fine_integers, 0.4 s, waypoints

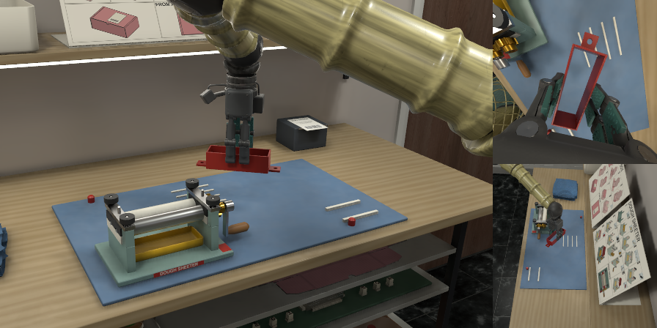R 331 -858 150, 0 -1 -100, -42 -91 1, 47. Base. Camera 653 220 562, -28 -89 -37, -96 29 3
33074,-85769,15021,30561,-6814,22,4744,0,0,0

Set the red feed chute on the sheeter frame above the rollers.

45661,-76063,19244,31386,449,49,4269,3,1,0
